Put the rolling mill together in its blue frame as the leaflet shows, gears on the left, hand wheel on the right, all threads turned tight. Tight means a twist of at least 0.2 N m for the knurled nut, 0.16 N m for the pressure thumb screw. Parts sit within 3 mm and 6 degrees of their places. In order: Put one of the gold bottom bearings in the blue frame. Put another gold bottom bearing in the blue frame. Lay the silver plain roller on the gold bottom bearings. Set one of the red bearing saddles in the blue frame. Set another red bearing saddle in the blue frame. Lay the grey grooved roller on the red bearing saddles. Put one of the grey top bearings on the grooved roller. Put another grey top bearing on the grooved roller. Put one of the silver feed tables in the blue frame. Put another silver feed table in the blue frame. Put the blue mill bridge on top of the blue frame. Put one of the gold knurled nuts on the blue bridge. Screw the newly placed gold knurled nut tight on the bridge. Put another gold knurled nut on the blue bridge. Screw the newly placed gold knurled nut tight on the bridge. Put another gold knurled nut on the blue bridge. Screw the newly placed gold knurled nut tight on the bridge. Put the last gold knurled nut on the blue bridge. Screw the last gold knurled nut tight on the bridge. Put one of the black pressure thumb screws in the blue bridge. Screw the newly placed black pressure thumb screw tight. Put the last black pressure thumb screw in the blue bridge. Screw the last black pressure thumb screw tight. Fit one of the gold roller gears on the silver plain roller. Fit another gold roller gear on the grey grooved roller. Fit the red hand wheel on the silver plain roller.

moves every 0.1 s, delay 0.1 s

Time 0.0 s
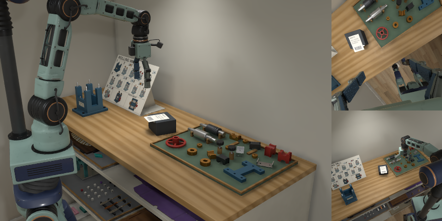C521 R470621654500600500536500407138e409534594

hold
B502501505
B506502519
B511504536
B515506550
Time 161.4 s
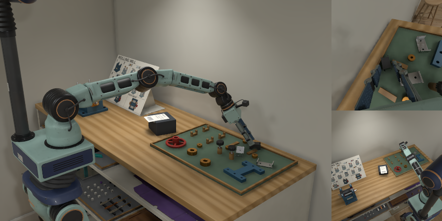C521 R594690655556582488480500402042e474612633

hold
hold
R500499500500500500476
hold
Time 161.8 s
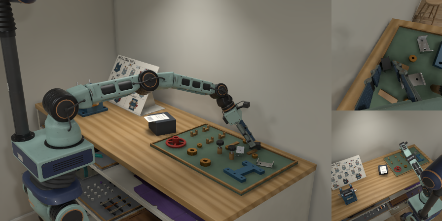C521 R594691656556582489480500402042e476615632

hold
hold
hold
hold
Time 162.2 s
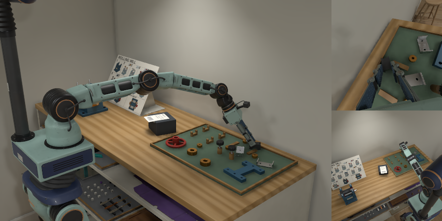C521 R594691655556582489480500402028e476615632

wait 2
R499492499
R497482500
R486469508500498500500
R472465516500497501500
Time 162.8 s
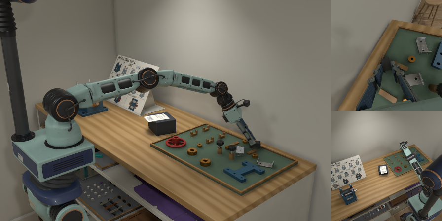C521 R593686656556582489480500402028e473606634

R457470525499495501500
R448481529499494502500
R446488530499494502500
R445489531500494502500
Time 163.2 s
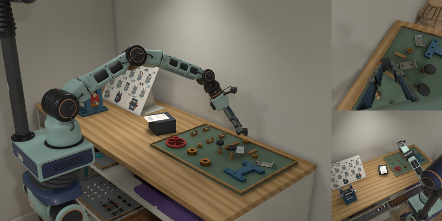C521 R574676667556583494489500401028e457584643

R445488531500494502500
R445488532499494502500
R445489532499494502500
R446489531500493502500
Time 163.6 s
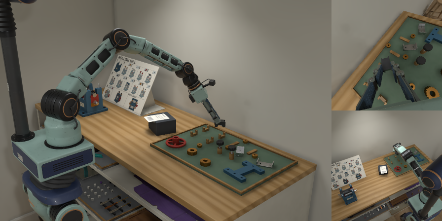C521 R550671681554584499499499400028e439571648

R446488531500493501500
R446488531500494501500
R445488533500494501500
R446488532499493501500
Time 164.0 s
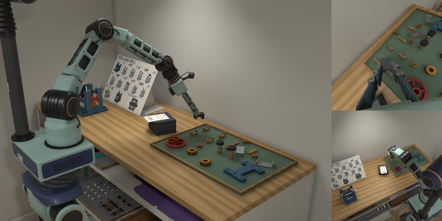C521 R528667692553585504508500400028e427564649

R446489531499493501500
R446489531500493501500
R446488531501493500500
R445488531500493500500
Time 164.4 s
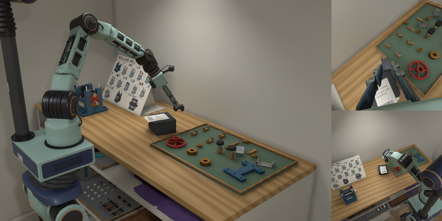C521 R501661708551585510520500402028e408558648

R446489532500494500500e468497500
R446489532500494500500e470499500
R446489531500493500500e473499498
R445488532501493500500
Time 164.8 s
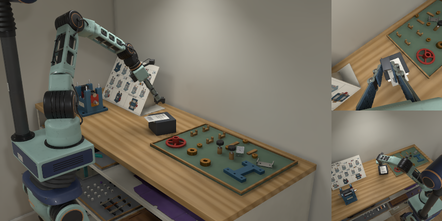C521 R477656722550585515530500404028e394557648

R446489532501493500500
R446489531500493500500
R447489530500493500500
R445489532501493499500
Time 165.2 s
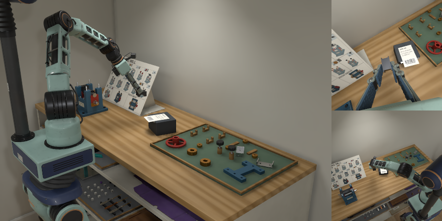C521 R453651735548585521539500408028e385558647

R445489531501493499500
R445489531501493499500
R446489531501493499500
R445489532501493499500
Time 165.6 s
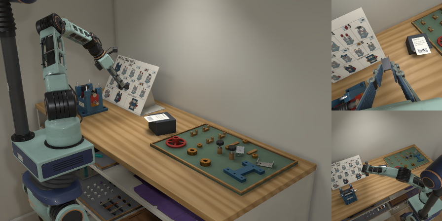C521 R429646749547584527549500413028e377562649

R445489532501493499500
R446489532501493499500
R446491531501493499500
R449495529501493499500
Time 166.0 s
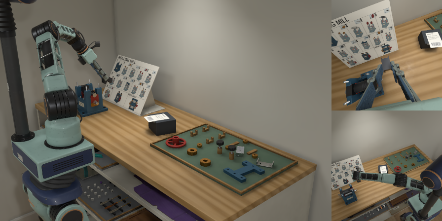C521 R408642761546583531556500417028e372569653

R459508524502494499500
R472520517502496499500
R486523509
R495519503
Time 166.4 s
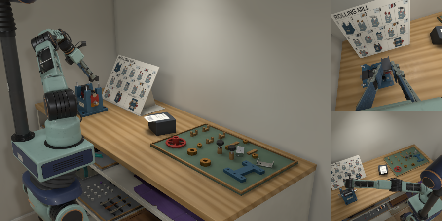C521 R389647772545582536563500422028e367583660

R499511500500499500500
R500506499
R500503500
hold
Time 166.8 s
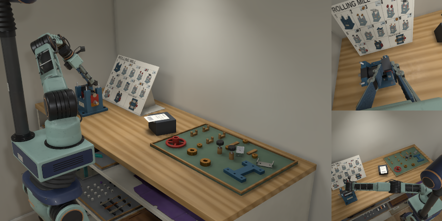C521 R388652772544582536564500423028e367584660

hold
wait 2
R499502500501500500500
R498506500502500501500
R499508500
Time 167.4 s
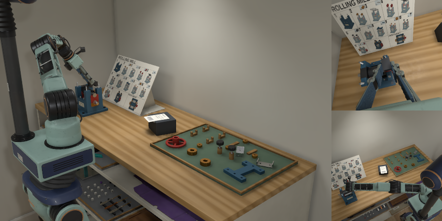C521 R388653772544582537564501423028e366583660

R499508500
R500508499
R500508499
R500511500
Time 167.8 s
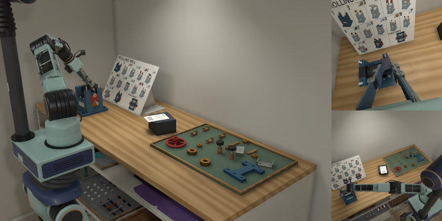C521 R388657772544582537564501423028e365584660

R500515500
R500515500
R500511500
R500507500
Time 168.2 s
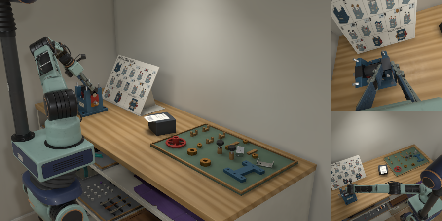C521 R388663773544582537564501423028e365587661

R500504500
hold
hold
R500501500500500500510
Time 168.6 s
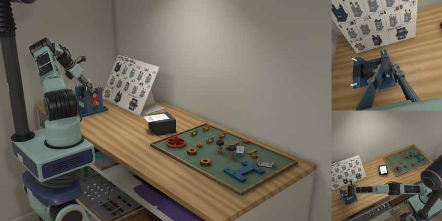C521 R388664773544582538564501423028e365587661

hold
hold
hold
R498496498
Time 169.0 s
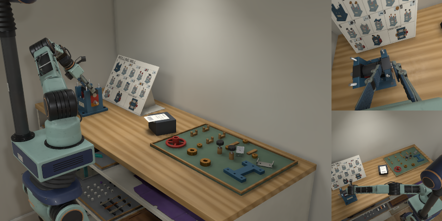C521 R388664773544582538564501423039e365587661

R495489495
R489477490
R483465483
R489459473499502501500
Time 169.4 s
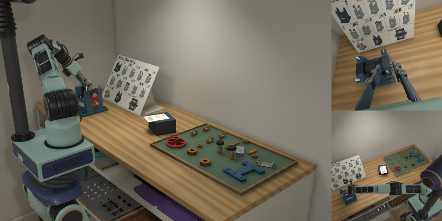C521 R384657769543582538564502423039e363583659

R507464463499504501500e495460470
R526477460499506501500
R541493461499508502500
R551505463498508502500
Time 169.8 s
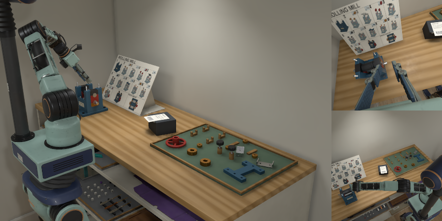C521 R390644754544583535559503419039e361566646

R553508465498508502500
R553508465498508501503
R552508465498508501500
R553508465499508501500
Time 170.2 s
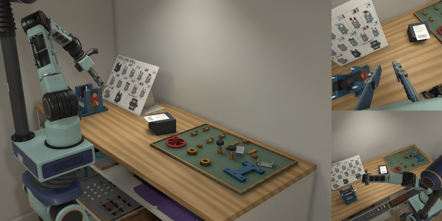C521 R413648738546584528549502413042e368556639

R553508464499508501500
R551508465499508501500
R551508466499508501500
R553508465498508501500
